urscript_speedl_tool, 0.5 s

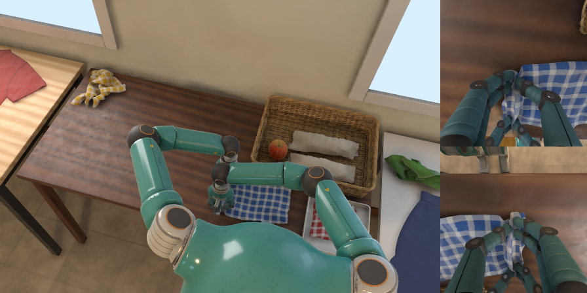R 21 1270 634, 0 100 0, -97 0 23, 0, tips 0 -11 146, 12 6 147, -12 5 147. L 48 1270 741, 0 100 -1, 97 -1 -25, 0, tips 0 9 146, 12 -6 147, -12 -6 147. Base. Camera 2050, 1 81 58, 100 -2 0

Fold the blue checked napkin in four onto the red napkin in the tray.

speedl(in_tool([-0.001, 0.010, 0.001, 0.00, 0.00, 0.00]), a=5) # right
rq_move(181) # right
set_thumb([0.000, -0.037, 0.003]) # right
set_index([0.000, 0.039, 0.002]) # right
set_middle([0.000, 0.043, 0.003]) # right
speedl(in_tool([-0.001, -0.011, 0.001, 0.00, 0.00, 0.00]), a=5) # left
rq_move(182) # left
set_thumb([0.000, 0.039, 0.003]) # left
set_index([0.000, -0.038, 0.002]) # left
set_middle([0.000, -0.040, 0.001]) # left
set_base([0.000, 0.000, 0.000])
